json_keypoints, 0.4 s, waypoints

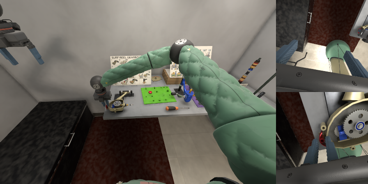R 626 208 874, 1 -2 -100, -4 -100 2, 18. L 603 498 1233, 0 0 -100, 0 -100 0, 110. Base. Head -4 41. Camera 128 -1 1425, 75 -5 -66, -7 -100 0
{"right": {"points": [624.4, 210.1, 993.8, 626.8, 226.6, 873.5, 625.3, 188.9, 874.2]}, "left": {"points": [602.7, 498.4, 1353.0, 602.7, 433.4, 1233.0, 602.7, 563.4, 1233.0]}, "base": [0.0, 0.0, 0.000], "head": [-0.070, 0.724]}

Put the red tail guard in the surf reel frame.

{"right": {"points": [626.9, 204.2, 1020.1, 629.4, 220.9, 899.7, 627.9, 182.6, 900.5]}, "left": {"points": [602.7, 498.5, 1353.0, 602.8, 433.6, 1232.9, 602.7, 563.6, 1233.0]}}
